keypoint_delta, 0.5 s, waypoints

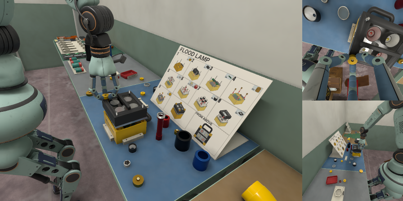R -152 321 532, 0 100 1, 32 1 -95, 19, tips 0 -18 146, 16 8 146, -15 9 146. Base. Camera 459, 3 53 84, 100 -5 0

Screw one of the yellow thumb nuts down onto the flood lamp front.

R500498500523501485477501514t500507496i489495494m509493495 B500500500
